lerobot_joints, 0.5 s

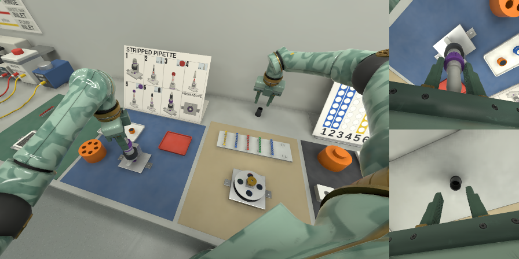R joints 100 65 -114 62 -107 76 -152, 514 -592 86, 9 -12 -99, -79 -61 0, 43. L joints 69 2 -53 73 106 -145 -165, 536 22 132, 0 1 -100, 100 -9 0, 36. Torso joints 313. Base. Head -28 48. Camera 145 -37 545, 59 -31 -74, -47 -88 0
{"right_j1.pos": 99.9, "right_j2.pos": 65.2, "right_j3.pos": -114.4, "right_j4.pos": 62.2, "right_j5.pos": -106.8, "right_j6.pos": 76.4, "right_j7.pos": -151.9, "right_grip.pos": 39, "left_j1.pos": 69.4, "left_j2.pos": 1.8, "left_j3.pos": -52.6, "left_j4.pos": 72.8, "left_j5.pos": 106.5, "left_j6.pos": -144.6, "left_j7.pos": -164.5, "left_grip.pos": 33, "t1.pos": 312.8, "forward.pos": 0.0, "left.pos": 0.0, "turn_left.pos": 0.0, "pan.pos": -28.0, "tilt.pos": 48.1}

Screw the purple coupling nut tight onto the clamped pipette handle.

{"right_j1.pos": 99.9, "right_j2.pos": 65.2, "right_j3.pos": -114.4, "right_j4.pos": 62.1, "right_j5.pos": -106.7, "right_j6.pos": 76.4, "right_j7.pos": -152.0, "right_grip.pos": 39, "left_j1.pos": 69.9, "left_j2.pos": 2.1, "left_j3.pos": -53.6, "left_j4.pos": 72.8, "left_j5.pos": 106.6, "left_j6.pos": -143.4, "left_j7.pos": -159.0, "left_grip.pos": 42, "t1.pos": 312.7, "forward.pos": 0.0, "left.pos": 0.0, "turn_left.pos": 0.0, "pan.pos": -27.9, "tilt.pos": 48.1}
